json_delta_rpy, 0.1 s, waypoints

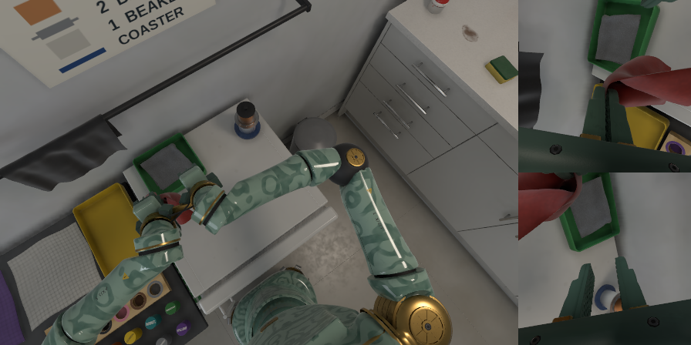R 565 -50 1130, 66 4 -75, 75 0 67, 25. L 564 52 1126, 66 -5 -75, -75 0 -66, 2. Base. Camera 307 -72 1795, 25 -18 -95, -58 -82 0

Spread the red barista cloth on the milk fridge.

{"right": {"position": {"x": -3.5, "y": -0.9, "z": 3.1}, "rotation": {"roll": 0.0, "pitch": 0.1, "yaw": -0.1}}, "left": {"position": {"x": -0.4, "y": -0.1, "z": 0.4}, "rotation": {"roll": -0.1, "pitch": -0.1, "yaw": -0.1}, "grip": 0.04}, "base": {"forward": 0.1, "left": 0.2, "turn_left": 0.0}}
